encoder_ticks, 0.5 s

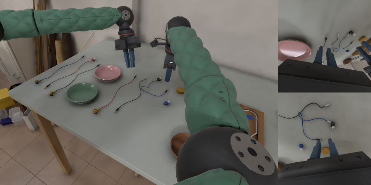R joints 81 4 -80 50 -103 90 -73, 1006 83 60, 2 1 -100, 89 46 2, 25. L joints 77 37 -75 66 106 -89 -137, 945 255 64, -20 -44 -88, 31 -88 37, 14. Torso joints 601. Camera 468 -225 484, 57 50 -66, 69 -72 6
2974,2099,1138,2616,874,3067,1216,25,2921,2471,1189,2799,3255,1033,490,14,601

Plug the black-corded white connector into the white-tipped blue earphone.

2948,2240,1138,2850,882,3095,1153,25,2970,2359,1102,2709,3158,986,613,14,600
